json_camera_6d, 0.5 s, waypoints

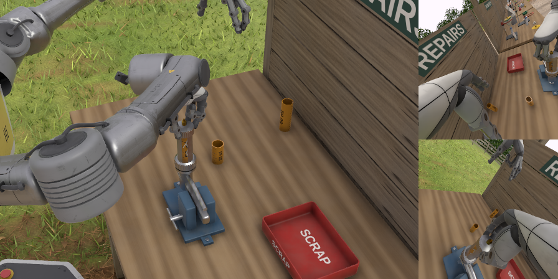R -54 -29 1253, 0 76 65, 57 -54 62, 33, tips 14 25 134, 26 76 135, 6 74 135, -11 46 60. L 25 -294 1395, 0 76 65, -82 -37 43, 104, tips 9 10 133, 26 -112 135, 6 -113 135, -11 -44 71. Base. Camera 1036, 0 -76 -65
{"right": {"position": [-0.054, -0.029, 1.253], "rotation": [-0.820, -0.372, 0.435, 0.572, -0.538, 0.619], "gripper": 0.033, "thumb": [0.014, 0.025, 0.134], "index": [0.026, 0.076, 0.135], "middle": [0.006, 0.074, 0.135], "ring": [-0.011, 0.046, 0.060]}, "left": {"position": [0.025, -0.294, 1.395], "rotation": [-0.570, 0.532, -0.626, -0.822, -0.370, 0.434], "gripper": 0.104, "thumb": [0.009, 0.010, 0.133], "index": [0.026, -0.112, 0.135], "middle": [0.006, -0.113, 0.135], "ring": [-0.011, -0.044, 0.071]}, "base": [0.000, 0.000, 0.000]}

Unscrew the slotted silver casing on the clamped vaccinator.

{"right": {"position": [-0.056, -0.028, 1.254], "rotation": [-0.608, -0.513, 0.606, 0.794, -0.396, 0.461], "gripper": 0.037, "thumb": [0.014, 0.024, 0.134], "index": [0.026, 0.077, 0.135], "middle": [0.006, 0.077, 0.136], "ring": [-0.011, 0.046, 0.060]}, "left": {"position": [0.024, -0.294, 1.395], "rotation": [-0.570, 0.532, -0.626, -0.822, -0.369, 0.434], "gripper": 0.104, "thumb": [0.009, 0.010, 0.133], "index": [0.026, -0.112, 0.135], "middle": [0.006, -0.113, 0.135], "ring": [-0.011, -0.044, 0.072]}, "base": [0.000, 0.000, 0.001]}
